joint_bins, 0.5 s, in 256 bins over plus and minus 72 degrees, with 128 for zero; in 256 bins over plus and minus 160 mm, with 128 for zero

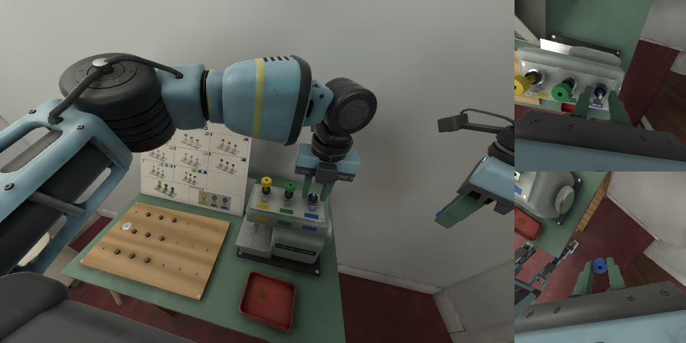R joints 125 55 -74 113 102 -108 -167, 448 -267 252, 1 0 -100, 75 -66 0, 25. L joints 136 3 -99 79 109 -85 74, 498 -51 195, 0 0 -100, 0 -100 0, 31. Torso joints 386. Base. Head 13 41. Camera 204 19 505, 73 17 -66, 23 -97 0

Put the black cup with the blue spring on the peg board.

128 128 128 128 128 128 128 43 127 128 128 129 127 129 129 42 128 128 128 128 128 128
